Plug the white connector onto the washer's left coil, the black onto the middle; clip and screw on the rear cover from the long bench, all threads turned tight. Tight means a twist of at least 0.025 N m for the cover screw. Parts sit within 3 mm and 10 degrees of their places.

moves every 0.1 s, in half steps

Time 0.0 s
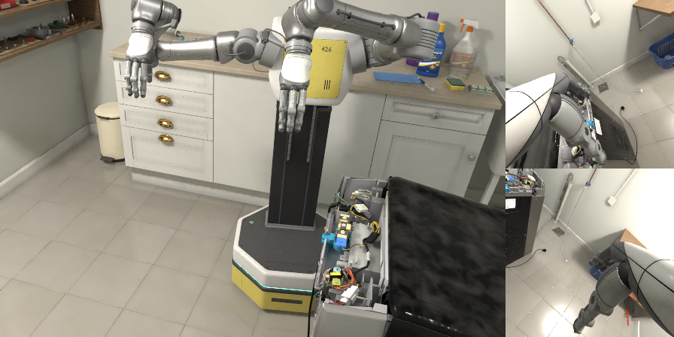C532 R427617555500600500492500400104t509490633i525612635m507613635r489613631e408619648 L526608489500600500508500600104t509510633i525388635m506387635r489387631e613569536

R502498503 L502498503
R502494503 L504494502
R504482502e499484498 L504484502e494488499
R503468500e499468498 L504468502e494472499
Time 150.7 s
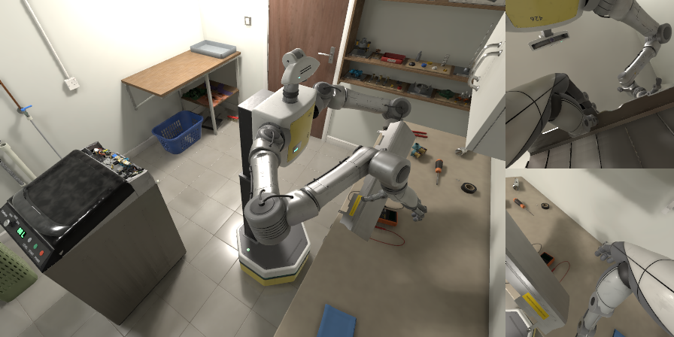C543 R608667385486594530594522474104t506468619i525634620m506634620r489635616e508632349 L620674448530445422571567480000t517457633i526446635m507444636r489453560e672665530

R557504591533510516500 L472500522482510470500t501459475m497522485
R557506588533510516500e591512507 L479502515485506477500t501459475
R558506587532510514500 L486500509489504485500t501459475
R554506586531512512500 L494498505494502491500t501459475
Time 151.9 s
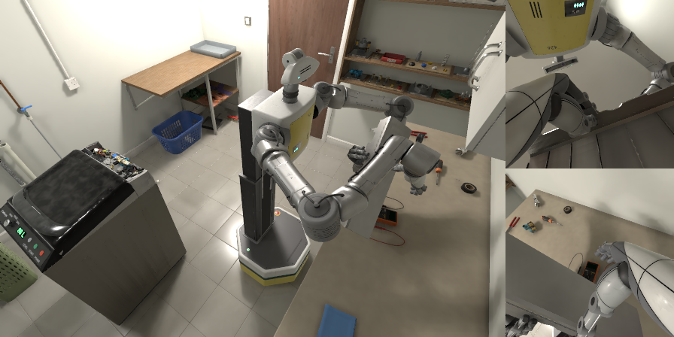C543 R629669419475570567583551477104t506468619i525634620m506634620r489635616e540638354 L615674452514433427580551469000t517457633i526446635m508444636r489453560e672662527

L499498502498500499500t500459475
Lt500459476
R497498500 Lt500459476
Lt500459476
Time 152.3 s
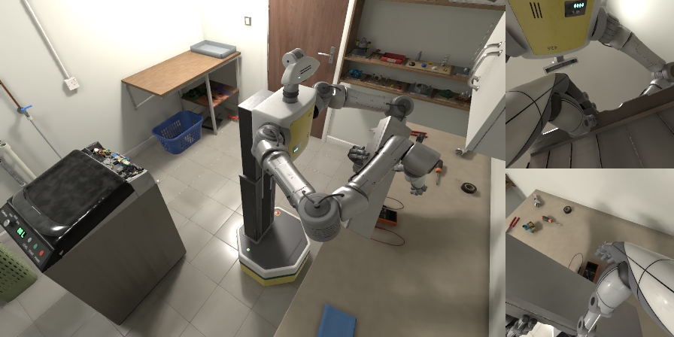C543 R629669419475570567583551477104t506468619i525634620m506634620r489635616e540638354 L615674452514433427581550469000t517457633i526446635m508444636r489453560e672662527

R497500500 Lt500459476
Lt500459476
Lt500459476
R496504509501498498500 Lt500459476i493523488
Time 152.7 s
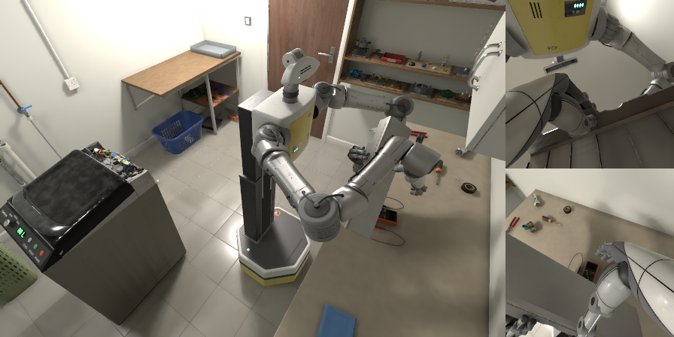C543 R629669419475570567583551477104t506468619i525634620m506634620r489635616e540638354 L615674452514433427581550469000t517457633i526446635m508444636r489453560e672662527

R491516523501498496500 Lt500459476
R486530539500496493500 Lt500459476
R484542553501496491500 Lt500460476i493524487
R484544553500496493500 Lt500460476
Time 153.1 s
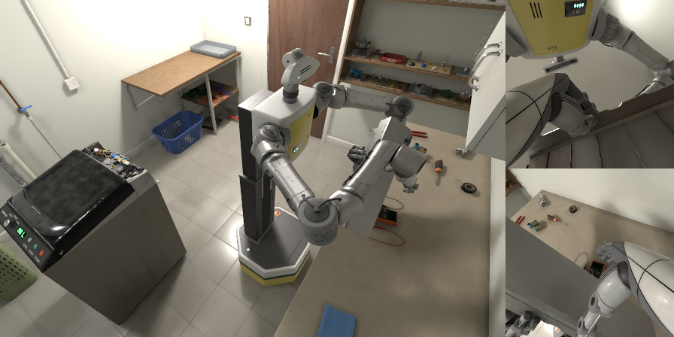C543 R627676427477571567586547480104t506468619i525634620m506634620r489635616e540642353 L615674452514433427581550469000t517457633i525446636m508444636r489453560e672662527

R487538542501498496500 Lt500460476m497523484
R488532533 Lt500460476
R488530531 Lt500460476
R488524526 Lt499460476
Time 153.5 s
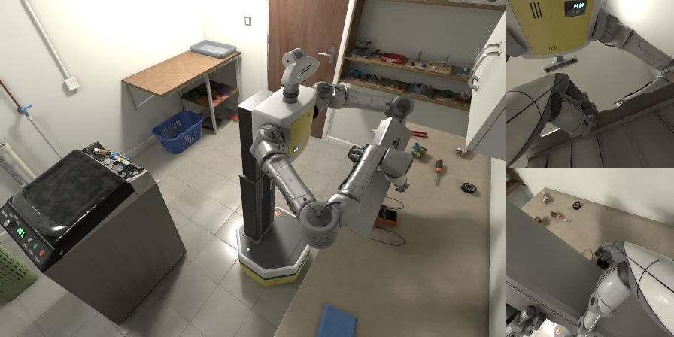C543 R625684434477571567587546480104t506468619i525634620m506634620r489635616e541647353 L615674452514433427581550469000t517457633i525446636m506445635r489453560e672662527

R490518520 Lt499460476
R493510512 Lt499460476
R495504506 Lt499460477
Lt499460477i493523487
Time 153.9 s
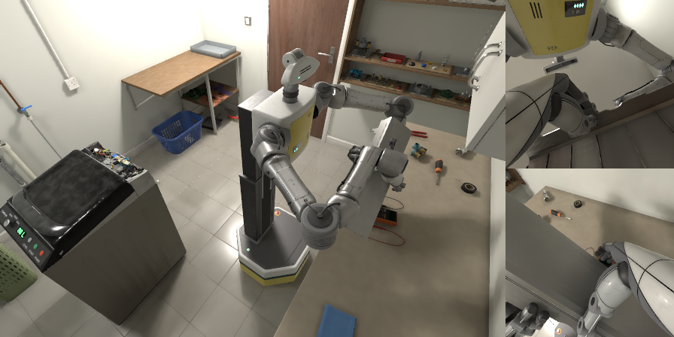C543 R624686436477571567587546480104t506467619i525634620m506634620r489635616e541649354 L615674452514433427581550469000t517457633i525446635m506445635r489453560e672662527

Lt499460477
Ri500496503m500497503r500496503 Lt499460477
Ri500493506m500494506r500493506 Lt499460477i493523488
Ri500490508m500491508r500490508 Lt499460477
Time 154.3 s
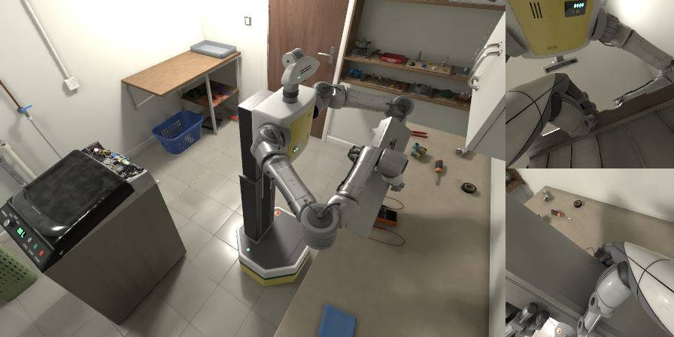C543 R624686436477571567587546480104t506467619i525630624m506630624r489630620e541649354 L615674452514433427581550469000t517457633i526446635m506444635r489453560e673662527

Ri500489508m500489508r499489508 Lt499460477
Ri500489507m500489507r499489507 Lt499460477
Ri500496502m500494503r500494504 Lt498460477
Rt499515508i500492502m500497499r500498501 Lt498460477i493524487
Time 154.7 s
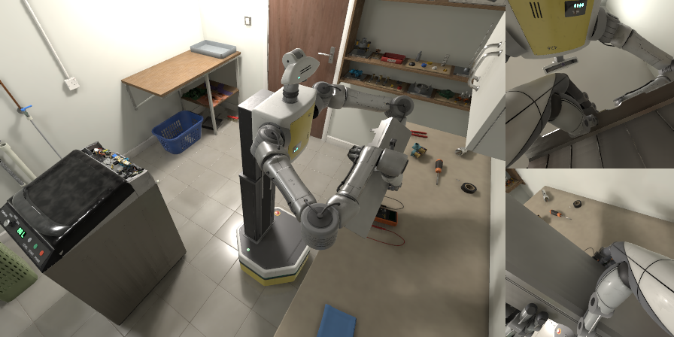C543 R624686436478571567587546480104t506467619i524623629m506620631r488621627e541649354 L615674452514433427581550469000t517457633i525446636m506444635r489453560e673662527

Rt498532515i500483504m500494499r501496501 Lt498460477
Rt498545514i499474505m500489500r500493502 Lt498460477m498523483
Rt497540509i499473505m500489501r500493502 Lt498460477
Rt497541509i499469507m500485503 Lt498461477
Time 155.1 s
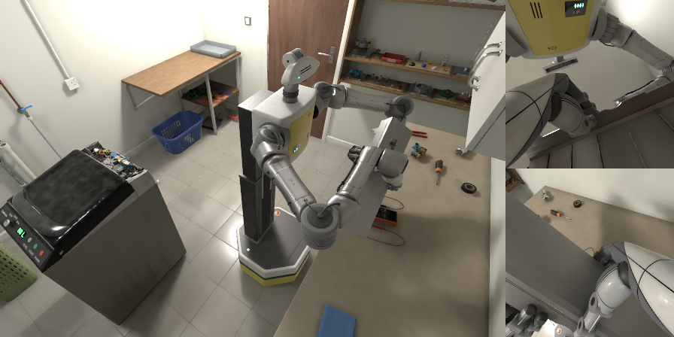C543 R624686436477571567586546480104t508480629i524620629m506617630r489618628e541649354 L614674452514433427581550469000t517457633i525446635m507444635r489453560e672662527

Rt498544507m500486503r500494502 Lt498461477
Rt498543507 Lt498461477
Rt498543507 Lt498461477
Rt497542506r500493502 Lt497461477
Rt497542506i499469506 Lt497479491i497513494m499513492
Rt497542507 Lt500500501i500501500m500501500
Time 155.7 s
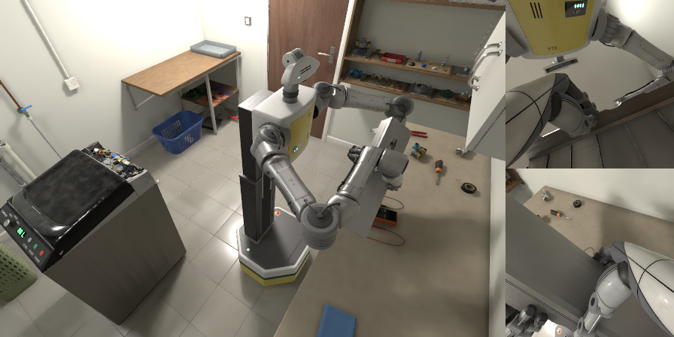C543 R624686436477571567586546480104t508480629i524619630m506616632r489618628e541649354 L614674452514433427581550469000t517457633i526446635m507444635r489453560e672662527

Rt497543507 L500498500t500501500i499499500m500499500
Rt497543507m500488501 Li498499500
Rt497543507 Lt500500499i499500499m499500499
Rt497543507 Lt500501499m499500499
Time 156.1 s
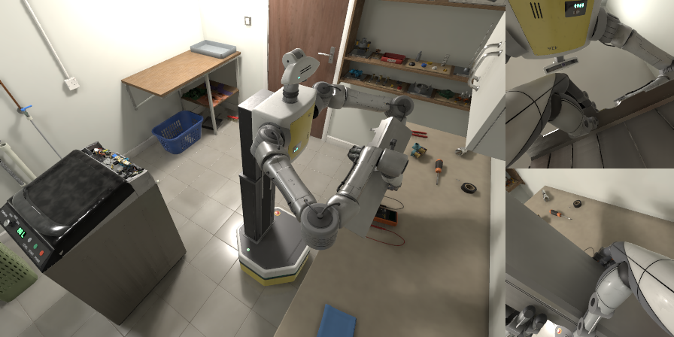C543 R624686436477571567586546480104t508480628i524619630m506615632r489617628e541649354 L615674452514433427581550469000t517459633i526443636m507441636r489453560e672662527

Rt497543507 Lt499505500i500496499m499496499
Rt497543507 Lt498510501i500488499m500490499r500502505
Rt497543507 Lt498512501i500483499m500486499
Rt497543507 Lt498512501i499486500m501488500r500503508
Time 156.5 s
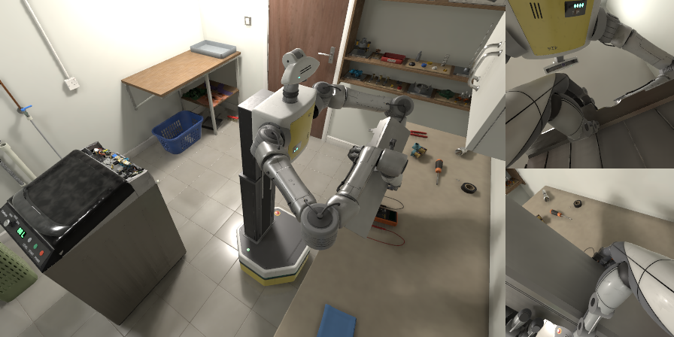C543 R624686436477571567587546480104t508480628i525619630m507615632r489617628e541649354 L615674452514433427581550469019t516467633i526432635m506432635r489455564e672662527

Rt496543507 Lt498511501i499490501m501490501r500501506
Rt496543507 Lt499507501i500495501r500500502
Rt496543507 Lt500503500m500497500r500500503
Rt496543507 Lt500499500
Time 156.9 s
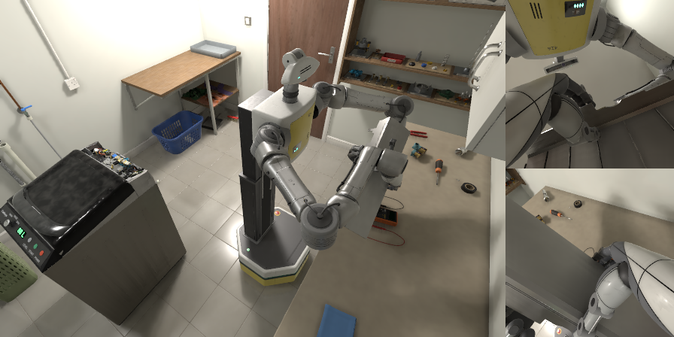C543 R624686436477571567587546480104t507479628i525619631m507615632r489617628e541649354 L615674452514433427581550469038t514477634i526422636m507423636r489456569e672662527

Rt496543507 Lt500499500
Rt496543507
Rt496543507
Rt496543507
Rt496543507
Rt496543507
Rt496543507
Rt496543507r500494502
Rt496543507
Rt496543507 L496498499
Rt496543507r500493502
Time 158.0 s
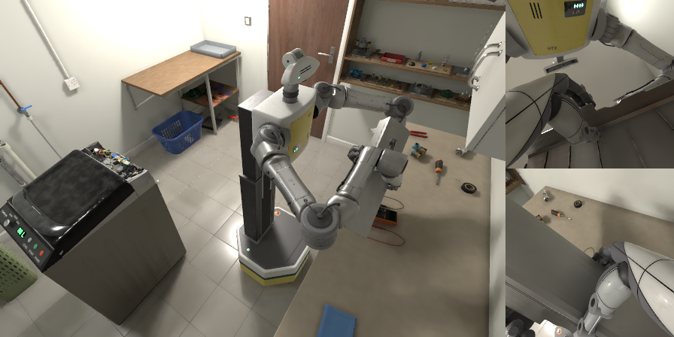C543 R624686436477571567587546481104t507479628i525618631m507615632r489617629e541649354 L615674452514433427581550469038t514476634i526422636m507423635r489456571e672662527

Rt496543507
Rt496544507
Rt496544507i499471505
Rt496544507 Lr500501500
R502494497t496544507 L494504508
R505488489t496544507 L488512516
R511480481t496544507e500482500 L482522529
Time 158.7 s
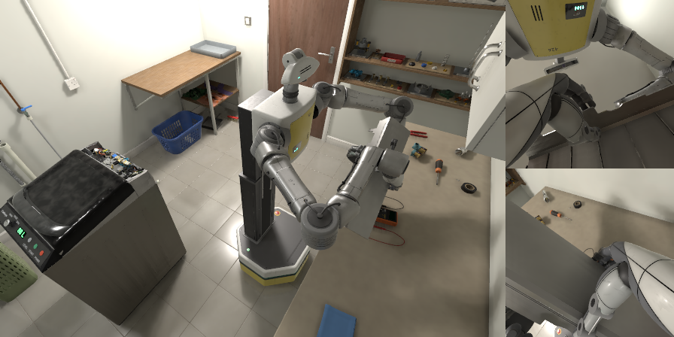C543 R625685435477571567587546481104t507479628i525618631m507615632r489617629e541649354 L614675453514433427581550469038t514476634i526422636m507423635r489457571e672663527

R514474473t496544507 L476526537
R514472473t496544507 L477524535r500499500
R510478475t496544507 L483520527
R503482475t496544507 L495512521502500501500
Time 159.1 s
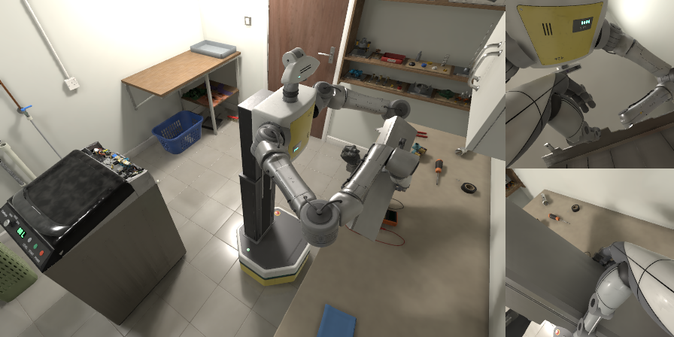C543 R628680430477571567587546480104t507479628i525618631m507615632r489617629e541645353 L610681460514433427581550469038t514476634i526422636m507423635r489456571e672668530

R496480468t496544507m500489501 L507506520504498505500e502510534
R491472451t496544507 L530504534509496511500e502510568
R486468438t496544507 L552504555516496519500e499504603
R485464432t496544507 L566506568518494523500e494494617
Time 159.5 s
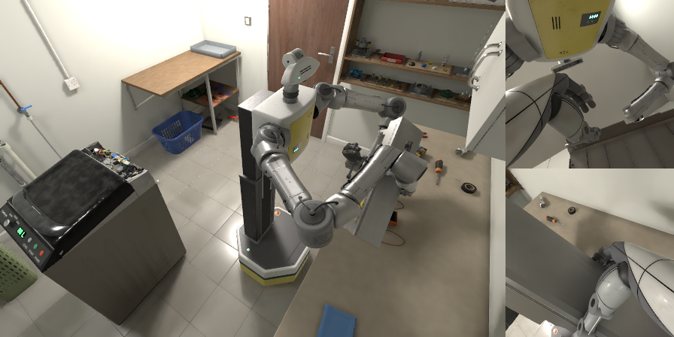C543 R627676419478571567587546481104t507479628i525618631m507615632r489617629e535643352 L616683467521439423577559474038t514476634i526422636m507423635r489456571e672669544

R485464432t496544507 L572508575518494526500e488484625
R486466431497500500500t496544507 L575508577519492529500e479480623
R490470436496500499500t496544507 L576508575520492530500e472472620
R495478452492502497500t496544507 L575508574520492527500e467462612
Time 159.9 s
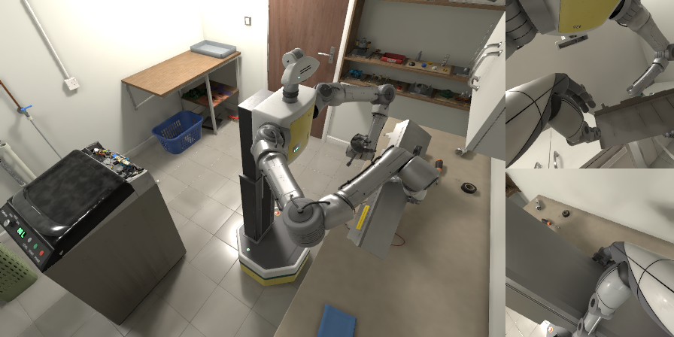C543 R624669405478572566587545480104t507479628i525618631m507615632r489617629e529639350 L633685482535457417564576488038t514476634i526422636m507423635r489456571e667664570

R502488470486504495500t496544507i498472505 L573506570520492527500t500498500i500503500m500501500
R507496483482506494500t496544507 L566508558519492529500t501494500i500506500m500505500
R510500490480508493500t496544507 L557510541520492530500i500506500
R510502493479508492500t496544507 L540514517520492530500t501495500i500506500m500505500
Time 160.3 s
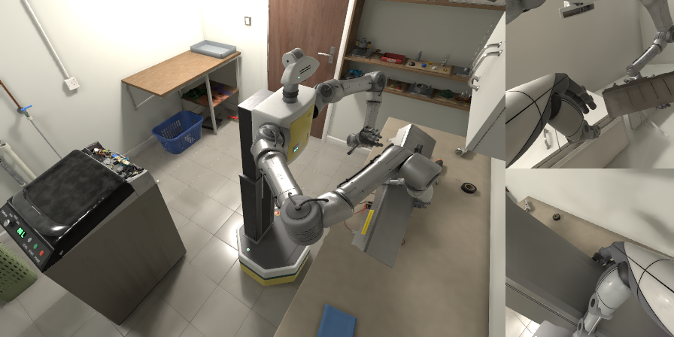C543 R626668400484580558588539471104t507479628i525618631m507615632r489617629e528637350 L648688495546479414547588503029t515472634i526427636m507426635r489456571e661655587

R511502491479506492500t496544507 L527514497523490529500t500499500i500502500m500501500
R511502491480506490500t496544507 L519516487523490529500t501488497i499507498m500506498r500500499
R510502493480508490500t496544507 L517516483522492528500t500499500i500501500m500501500r500501500
R508502493480508493500t496544507 L516516482522494528500t500495499i500503499m500502499
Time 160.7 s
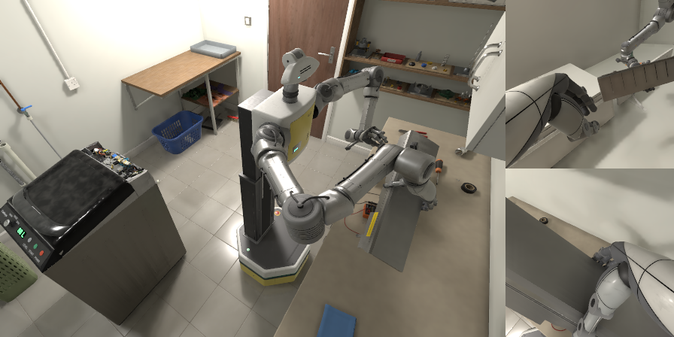C543 R630670398492588546588528462104t507479628i524618631m507615632r489617629e529636351 L654693493553503416526594520016t516464633i525433635m507431634r489456571e658650591

R510502493480506493500t496544507 L516514482522492531500t501487496i499507498m500506498r500500498e496478505
R510502493480506490500t496544507 L517514483523492529500t500502501i500498501m500500501r500499500e498472503
R510502493480506490500t496544507 L519514481523494529500i500496501r500500501
R510502493479506492500t496544507 L517514483523494529500
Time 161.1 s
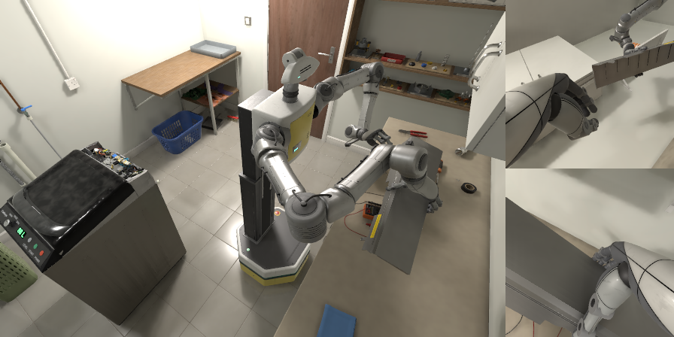C543 R633671395500594533588516454104t507479628i524618631m507615632r489617629e531635351 L658698489554529421504593536015t516464634i525433635m507432635r489456571e657645593

R510502493479508492500t496544507 L519514481523492529500
R510502493481508491500t496544507i499472505 L519514481523492529500
R510504493481506491500t496544507 L520514483522492528500t500501500
R511504491479506492500t496544507 L520514483522492528500
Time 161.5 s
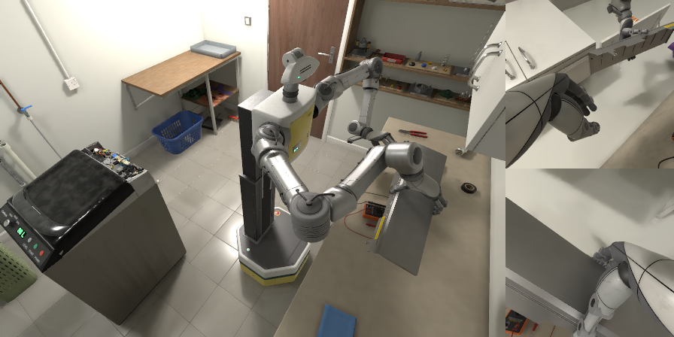C543 R636672393507598519586504448104t507479628i525618631m507615632r489617629e533636352 L663702486549552430482584550021t516468634i525431635m507431635r489457572e655641595

R510504493479508492500t496544507 L520516480523494529500
R510504493480508493500t496544507 L520514480522494528500
R510504493481506491500t496544507 L519512484520494524500
R510504493480506490500t496544507 L514510488516494519500
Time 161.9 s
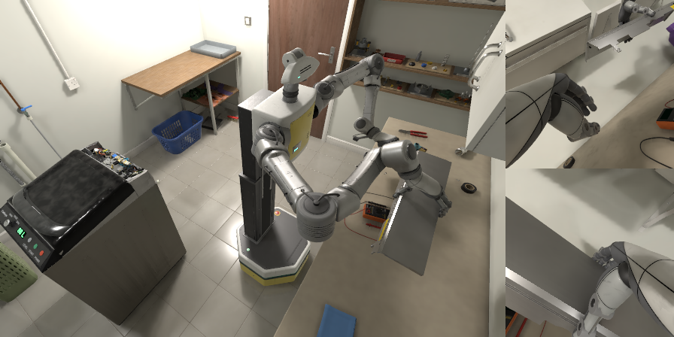C543 R640674391513599503583491444104t507479628i525618631m507615632r489616629e537637353 L668707483539571442463570561021t515468634i525431635m507431635r489457572e655637594

R510504493479506492500t496544507 L506504492511496513500e507486488
R510508493480506493500t496544507 L501500496505498506500e505492489
R509512494483506493500t496544507
R505526496489504495500t496544507e513520502
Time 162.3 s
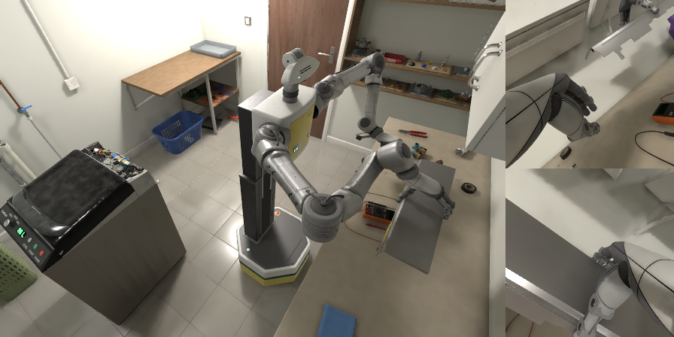C543 R643676389519597489579478443104t507479628i525618631m507615632r489616629e542640354 L669708482536577446457564564021t515468634i525431635m507431635r489457572e655635593

R501540498492504497500t496544507e510524500
R498552499t496544507e509534501
R496556499t496544507e502536497
R496544499t496544507
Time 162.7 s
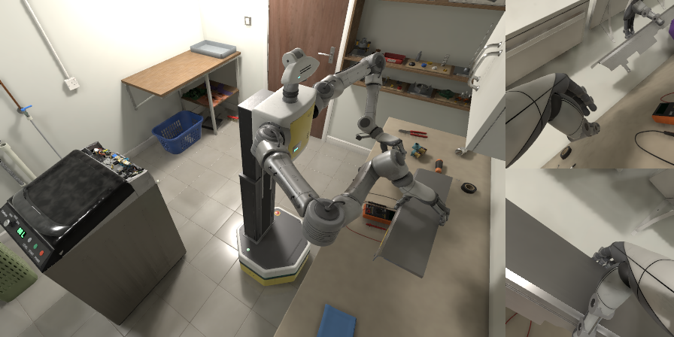C543 R644687388520597485578475443104t507479628i525618631m507614632r489616629e543646354 L669708482536577446457564564021t515468634i525431635m507431635r489457572e655635593

R496524499t496544507
Rt496544507
R497500500t496544507
Rt496544507
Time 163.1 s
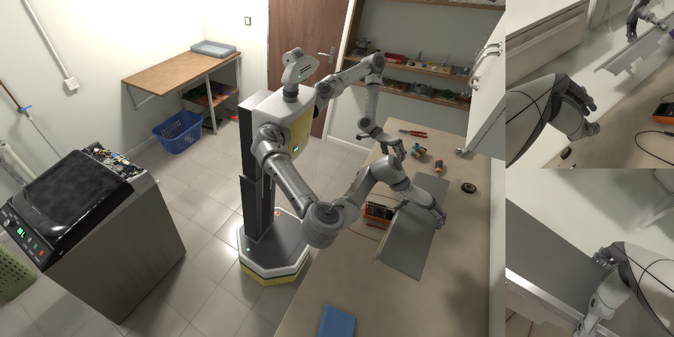C543 R644690388520597485578475443104t507479628i525618631m507614632r489616629e543649354 L669708482536576446458564564021t515468634i525431635m507431635r489457572e656635593

Rt496544507
Rt496544507
Rt496544507
R494496501t496544507 L496498499
R494496498t496544507
Rt496544507
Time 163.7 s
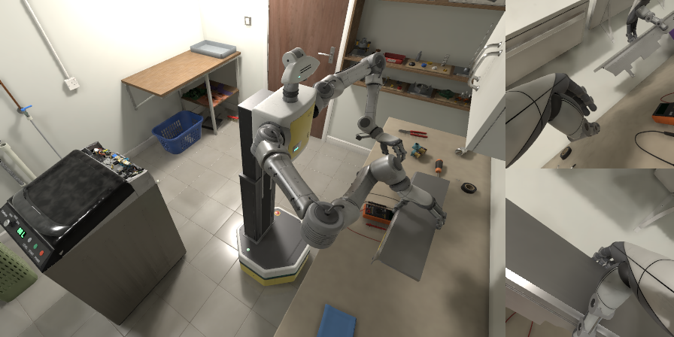C543 R643690388520597485578475443104t507479628i525618631m507614632r489616629e543648354 L669708482536576446458564564021t515468634i525431635m507431635r489457572e656635593

Rt496544507r500493502
Rt496544507
Rt496544507
Rt496544507 Lt500498500i501495501m500499500
Rt496544507 Lt502487499i503473501m500487504r500501507
Rt496544507 Lt508459490i504441490m500451503r498491536
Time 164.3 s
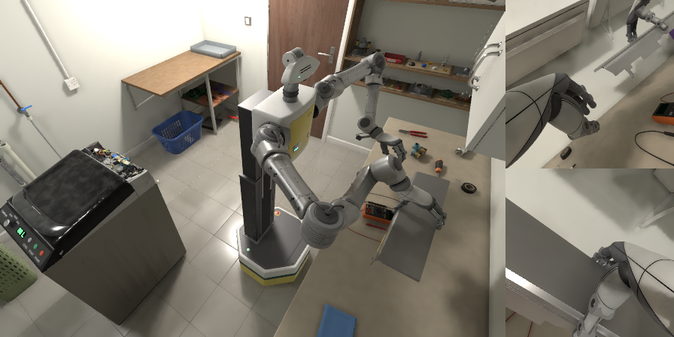C543 R643690388520597485578475443104t507479628i525618631m507614632r489616629e543649354 L669708482536576446458564564026t517461634i527414637m507423638r489458576e656635593

Rt496544507 Lt513438474i502434479m499421487r495446557
Rt496544507 Lt513441467i500444470m498427476r492399534
Rt497544507 Lt508466477m498457477r491397497
Rt497544507i498473505 Lt503488490i500487488r498436475
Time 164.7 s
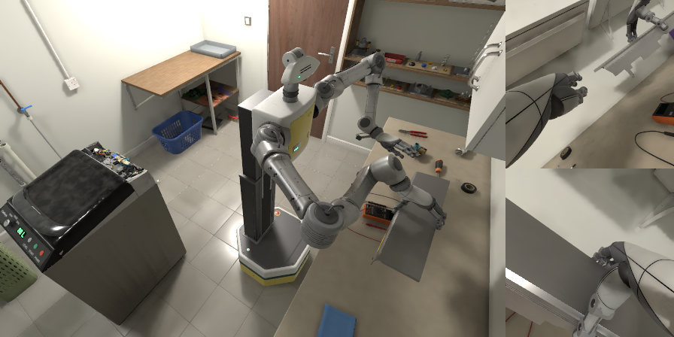C543 R643690388520597485578475443104t507479628i525618631m507614632r489616629e543649354 L669708482536576446458564564038t529399605i528348608m505342618r480355616e656635593

Rt497544507 Lt500499499i499500501m499497498
Rt497544507 Lt499507502i493524520m499524515r502504503
Rt497544507 Lt497522498i489559532m499574516r503553523
Rt497544507 Lt494542488i492586524m501604481r506599503
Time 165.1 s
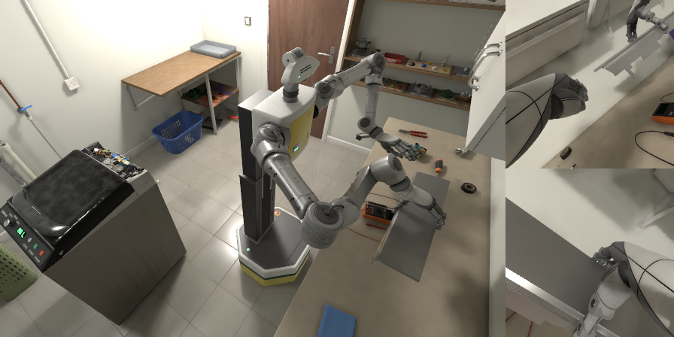C543 R643690388520597485578475443104t507479628i525618631m507614632r489616629e543648354 L669708482536576446457564564005t528410604i519385634m504391636r483377626e656635593

Rt497544507 Lt494547482i497576508m502583450r507598461
Rt497544507 Li501543499m502539448r506558447
Rt497544507 Lt499513491i501518497m501508474
Rt497544507 Lt500503498i500502499
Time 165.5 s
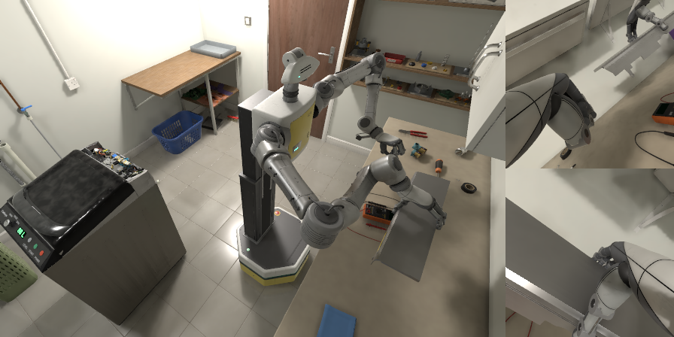C543 R643690388520597485578475443104t507479628i525618631m507614632r489616629e543648354 L669708482536576446457564564000t523450588i519444636m506453581r490457577e656635593

Rt497544507 Lt500502499i500505498r500500494
Rt497544507 Lr500499495 B498500498
Rt497544507 Li500501500 B492501492
Rt497544507 B483503484
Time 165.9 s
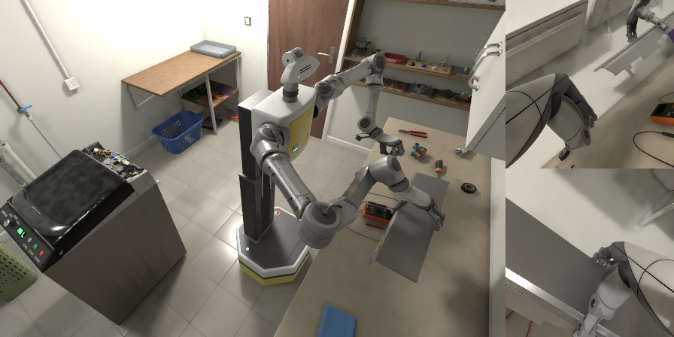C543 R641691387520597485577475441104t507479628i525618631m507614632r489616629e540648355 L667709480535577446458564564000t522452587i519450634m506453581r490456572e655635593

Rt497544507 Li500498501 B473505474
Rt497544507 B464506466
Rt497544507 B457507458
Rt497544507 B450509452
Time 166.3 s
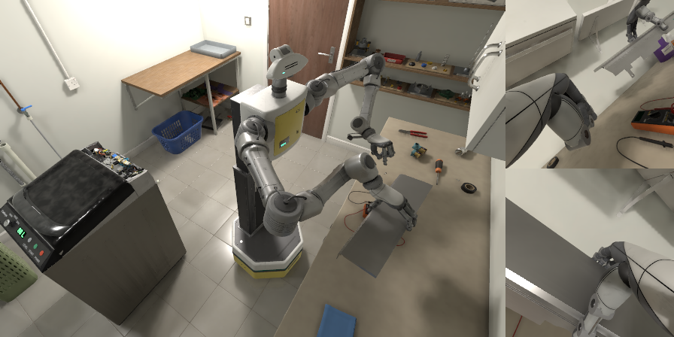C543 R616690388518597483570475434104t507479628i525618631m507614632r489616629e516648364 L652708478529576442466565568000t523452587i519448635m506453581r490456572e653635591

Rt497544507 B444510445
Rt497544507 B439512440
Rt497544507 B435513436
Rt497544507 B432513434
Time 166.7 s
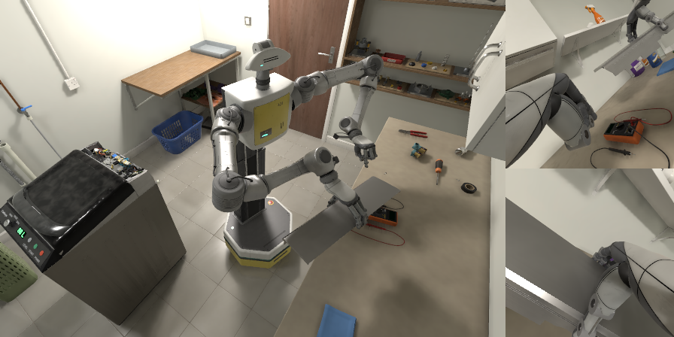C543 R576690393515597480557475422104t507479628i525618631m507614632r489616629e475648388 L628708475518577438478564573000t523452587i519448635m506453581r490456572e650635587

Rt497544507 L498498503 B430513432
Rt497544507 B430514431
R499498502t497544507 B431514432
Rt497544507 B434513435
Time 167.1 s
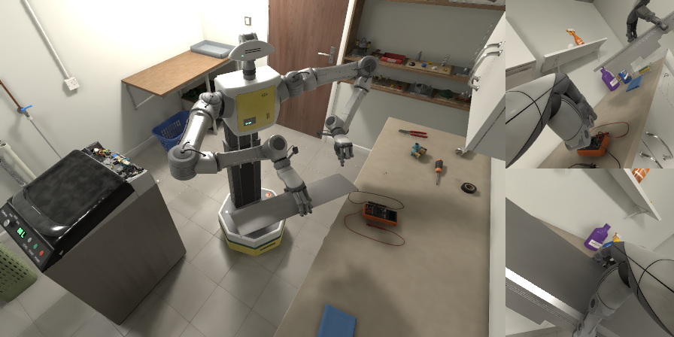C543 R533690409511597477541475412104t507479628i525618631m507614632r489616629e433649423 L601708478506576436493564576000t523452587i519448635m506453581r490456572e644635583

Rt497544507 B436512438
Rt497544507 B441512442
Rt497544507 B447510448
Rt497544507 B454508455
